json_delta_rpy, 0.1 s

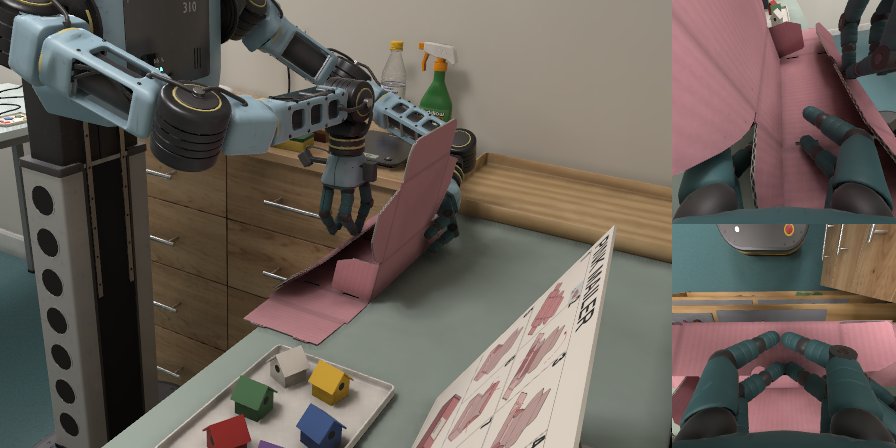R 405 97 849, 6 0 -100, -1 100 0, 1, tips 19 -12 129, 19 5 125, -19 8 125, -19 -7 125. L 511 166 834, 4 -87 -49, -99 3 -15, 37, tips 19 27 131, 19 -26 131, -19 -27 131, -19 27 131. Base. Camera 903 -867 1313, -44 81 -39, 87 49 5

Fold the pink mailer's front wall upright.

{"right": {"grip": 0.03, "thumb": {"thumb_x": 0.0, "thumb_y": 8.7, "thumb_z": -3.4}, "index": {"index_x": 0.0, "index_y": -12.3, "index_z": -4.9}, "middle": {"middle_x": 0.0, "middle_y": -11.5, "middle_z": -4.8}, "ring": {"ring_x": 0.0, "ring_y": 11.3, "ring_z": -4.6}}, "left": {"grip": 0.20}}
